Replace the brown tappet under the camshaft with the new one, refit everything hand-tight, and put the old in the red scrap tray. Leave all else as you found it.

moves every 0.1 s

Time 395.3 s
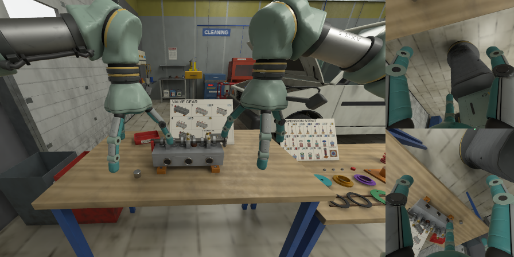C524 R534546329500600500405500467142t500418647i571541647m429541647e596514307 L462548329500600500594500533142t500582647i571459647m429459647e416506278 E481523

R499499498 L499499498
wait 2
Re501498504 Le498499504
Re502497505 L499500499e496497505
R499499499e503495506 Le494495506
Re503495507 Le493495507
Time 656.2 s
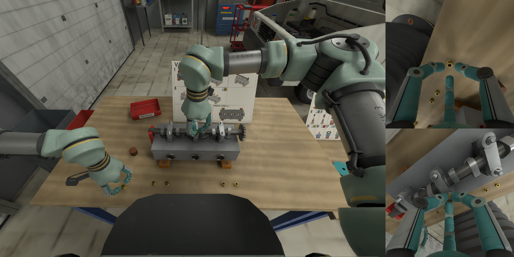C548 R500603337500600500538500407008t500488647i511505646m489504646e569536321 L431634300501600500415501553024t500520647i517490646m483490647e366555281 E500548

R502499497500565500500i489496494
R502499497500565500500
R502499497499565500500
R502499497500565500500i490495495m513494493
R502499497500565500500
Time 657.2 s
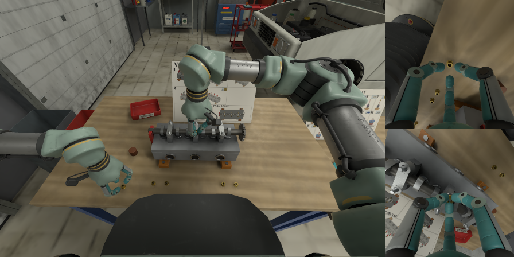C548 R500603337500600500400500498008t500489646i510507646m488506647e569548323 L431634300501600500415501553024t500520647i517490646m483490647e366555281 E500548

R501499498500543500500
hold
R501499498500507500500
hold
hold
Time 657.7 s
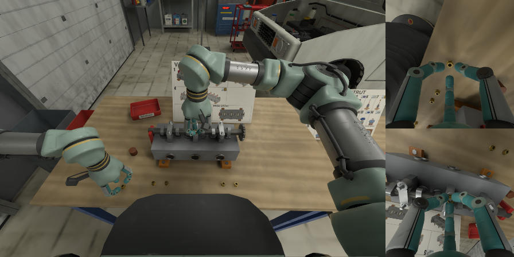C548 R500603337500600500404500527008t500490646i511506646m489506647e569551323 L431634300501600500415501553024t500520647i517490646m483490647e366555281 E500548

R501499498500497500500t500507496i492495495m510494494
R501499498500492500500t500502499i497498499m504498499
R501499497500483500500t500499500i501500500m499500500
R501499497500473500500t500498500i502501500m498501500
R501499498500458500500t500497500i503501500m498502500
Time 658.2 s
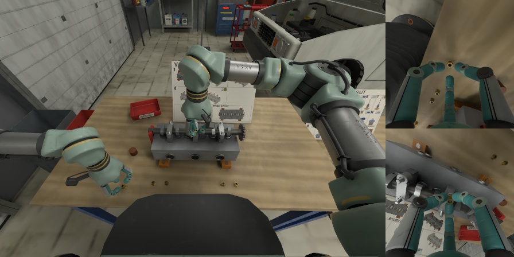C548 R500603336500600500400500505012t500488647i512507646m486507648e569549323 L431634300501600500415501553024t500520647i517490646m483490647e366555281 E500548

R501499499500444500500t500496500i504502500m498502499
R501499499500435500500t500495500m498503499
R501499499500432500500t500496500
R501499499500431500500
R501498499500431500500m499500500
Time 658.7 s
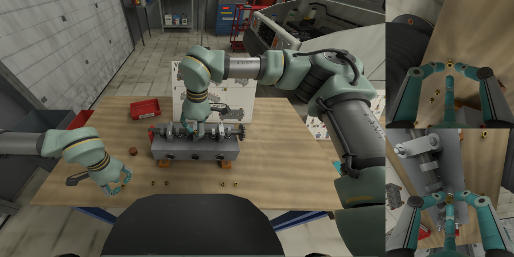C548 R500603337500600500439500421021t500482647i516509646m484510647e569543323 L431634300501600500415501553024t500520647i517490646m483490647e366555282 E500548

R501498499500431500500m500499500
R501498499500431500500
R501499499500431500500
R501499499500431500500
R501499499500431500500
